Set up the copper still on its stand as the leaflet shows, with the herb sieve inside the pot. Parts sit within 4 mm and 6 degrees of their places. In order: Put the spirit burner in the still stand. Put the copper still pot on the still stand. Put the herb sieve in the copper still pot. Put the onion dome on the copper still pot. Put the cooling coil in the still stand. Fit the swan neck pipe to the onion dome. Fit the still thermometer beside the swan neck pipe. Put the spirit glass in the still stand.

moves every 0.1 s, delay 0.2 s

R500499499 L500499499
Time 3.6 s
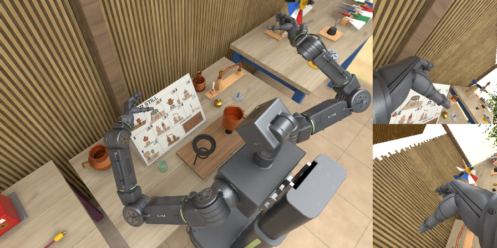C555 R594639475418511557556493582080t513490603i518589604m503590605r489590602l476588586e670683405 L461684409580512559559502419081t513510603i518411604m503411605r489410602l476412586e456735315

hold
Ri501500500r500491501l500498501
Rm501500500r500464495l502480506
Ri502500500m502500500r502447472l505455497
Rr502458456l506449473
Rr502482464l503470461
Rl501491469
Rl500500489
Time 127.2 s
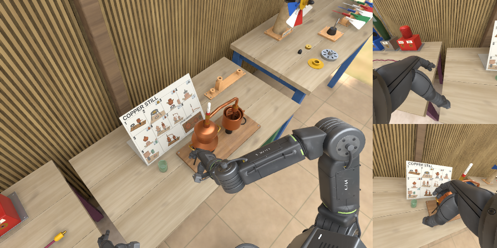C555 R509697339457590504495493600058t512504604i520575605m505575605r492534555l482533550e598634331 L446716287516585550595500470081t512510603i520412605m505411605r492466556l482467550e472685183

R491567490498509507500e454532513
R485565494498509508500e451543517
R478563501498509509500
R473560510498509510500e458556520
R472553524498507509500e470558523
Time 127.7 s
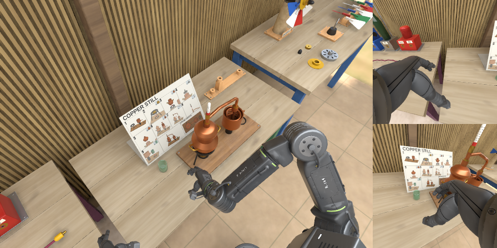C555 R505722336450586508506495600058t512504604i520575605m505575605r492534555l482533550e585644336 L446716287516585550595500470081t512510603i520412605m505411605r492466556l482467550e472685183

R473546537498505509500e485561530
R477535550499502508500e501561536
R481527559500500507500e512556536
R485520565501499506500e520555535
R486517567501498505500e522554530
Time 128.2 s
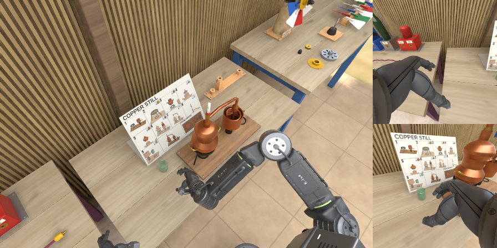C555 R493742348441580509514499599058t512504604i520575605m505575605r492534555l482533550e574667346 L446716287516585550595500470081t512510603i520412605m505411605r492466556l482467550e472686183

R486518562501499505500e519554523
R486521553500500505500e513553515
R488522536500501505500e504546507
R490520520500501504500e498533501
R495513510e497519498
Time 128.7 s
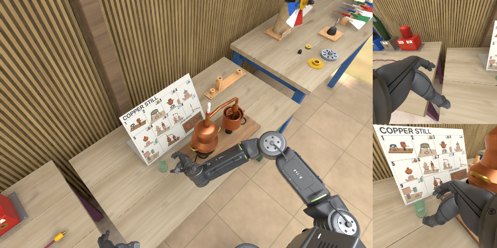C555 R486751373435576508513500599058t512504604i520575605m505575605r492534555l482533550e581692358 L446716287516585550595500470081t512510603i520412605m505411605r492466556l482467550e472686183

R498506504501501502500e496510498
Re498504499
hold
hold
hold
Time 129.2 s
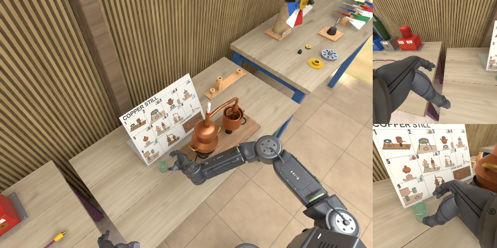C555 R484755375434574510514500599058t512504604i520575605m505575605r492534555l482533550e580697357 L446716287516585550595500470081t512510603i520412605m505411605r492466556l482467550e472685183

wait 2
R497503500
R493507501
R487514502499500500500
R483518502
R482520502
R483519502e486526487
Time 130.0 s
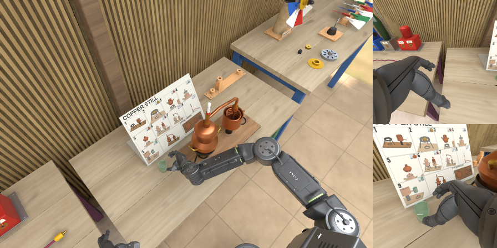C555 R481758376434574509514500599058t512504604i520575605m505575605r492534555l482533550e577700355 L446716287516585550595500470081t512510603i520412605m505411605r492466556l482467550e472685183

R486516502e488525488
R490513502e492522490
hold
R498503500
hold
